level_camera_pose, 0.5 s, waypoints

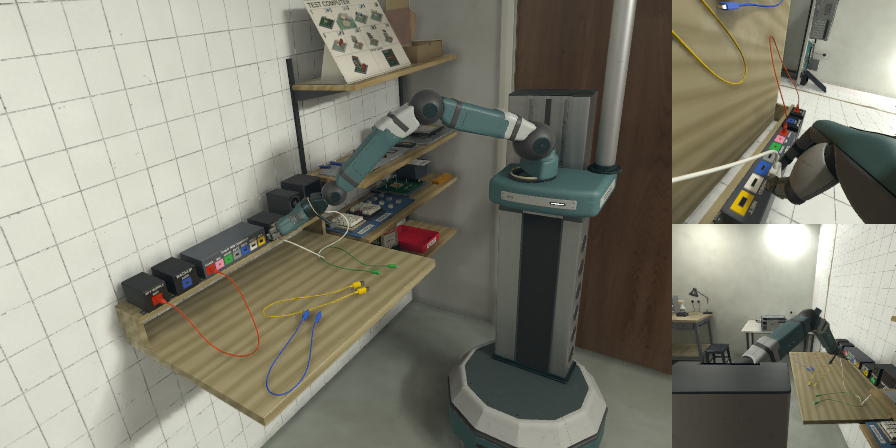R -259 614 1355, -68 52 52, -60 1 -80, 7, tips 17 31 125, 15 61 126, 6 45 63. Base. Camera 1589, -4 40 91, 99 11 0
R435654589432552552440501420007t500500500i500500500m500500500 B500500500

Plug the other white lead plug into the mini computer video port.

R425665591432551553439500421000t501515495i502485495
